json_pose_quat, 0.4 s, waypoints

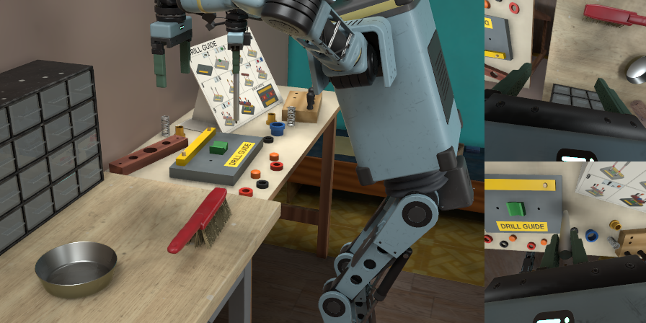R 494 -173 255, 0 0 -100, 30 -96 0, 19. L 409 438 404, 0 0 -100, 0 100 0, 110. Base. Camera -208 1657 786, 32 -86 -40, -94 -35 0
{"right": {"position": [0.494, -0.173, 0.255], "rotation": [0.001, 0.989, 0.150, 0.002], "gripper": 0.019}, "left": {"position": [0.409, 0.438, 0.404], "rotation": [0.001, 0.001, -1.000, 0.000], "gripper": 0.110}, "base": [0.000, 0.000, 0.000]}

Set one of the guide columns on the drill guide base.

{"right": {"position": [0.492, -0.087, 0.240], "rotation": [0.000, 0.935, 0.354, 0.002], "gripper": 0.013}, "left": {"position": [0.408, 0.438, 0.404], "rotation": [0.000, 0.001, -1.000, 0.000]}}
